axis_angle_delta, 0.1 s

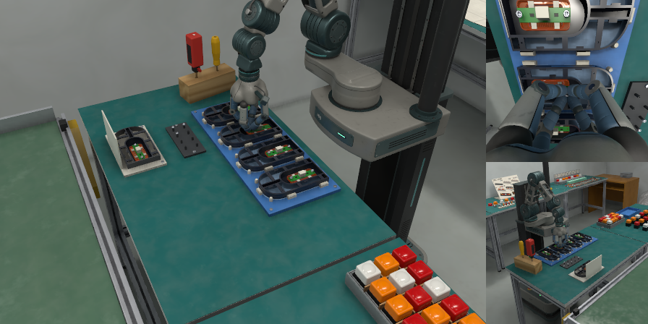R 348 -130 851, 0 0 -100, 68 -73 0, 7, tips 0 -13 157, 13 0 157, 0 13 157, -13 0 157. Base. Camera 936 941 1675, -37 -69 -62, -88 47 -1

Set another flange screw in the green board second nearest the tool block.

position: 0.0 0.0 -0.7; rotation: -0.14 -0.99 0.07 0.1; gripper: 0.3; thumb: 0.0 0.1 -0.1; index: -0.3 0.0 -0.1; middle: 0.0 -0.3 -0.1; ring: 0.3 0.0 -0.1
base: 0.0 0.0 0.0
